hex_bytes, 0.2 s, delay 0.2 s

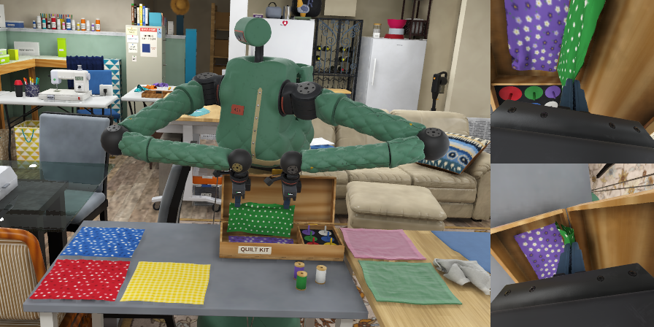R 1 678 1788, -1 93 38, -2 -38 93, 2. L 190 678 1793, -1 93 37, -2 -37 93, 2. Base. Camera 836, 1 28 96, 100 -5 0

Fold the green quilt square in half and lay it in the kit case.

7FC77A839800800800FD680577E83B800800800FCD800800800
